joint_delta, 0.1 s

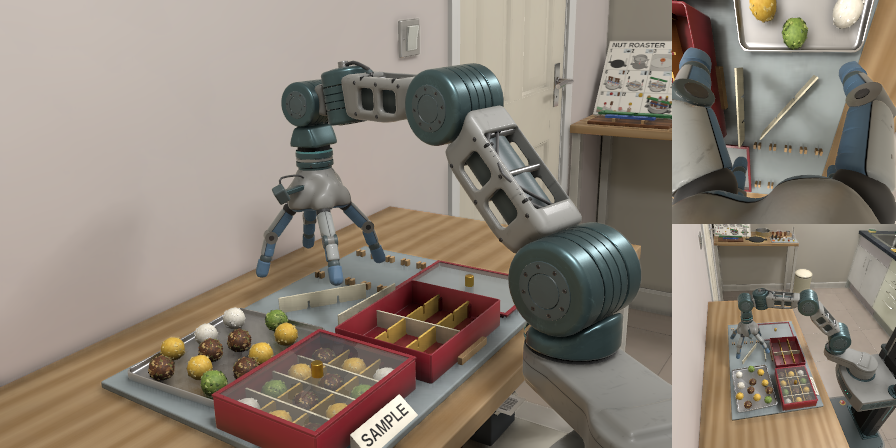R joints 38 -23 38 64 -14 82 39, 642 -193 88, -5 5 -100, 77 -64 -7, 160, tips 0 -114 146, 97 0 155, 0 112 146, -98 0 154. Torso joints 523. Base. Camera -88 697 520, 59 -75 -30, -80 -60 -5

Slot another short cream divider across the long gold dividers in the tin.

R490501477538559473591483t500533512i482500503m500468511r518500503 B500500500
